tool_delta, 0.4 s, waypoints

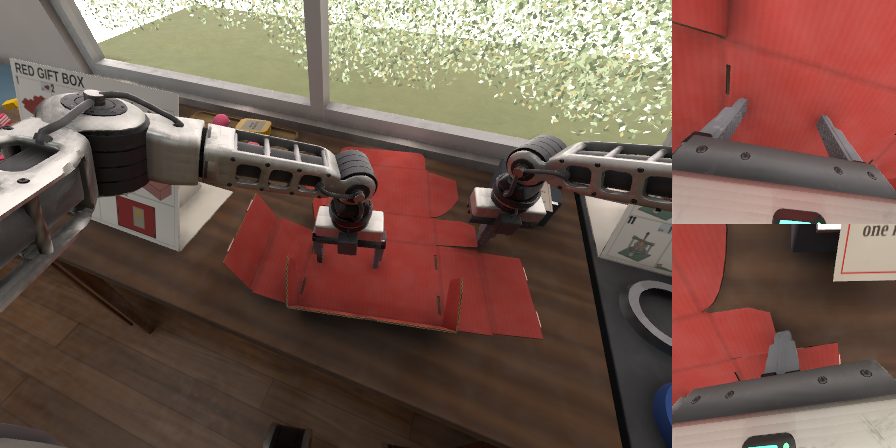R 301 481 375, 2 100 9, 99 -1 -16, 0. L 23 488 330, 0 100 1, 99 0 -12, 99. Base. Head 8 50. Camera 503, 0 76 65, 100 0 0

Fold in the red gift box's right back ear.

R505475461502500499505 L497501514500499500501 B500500500
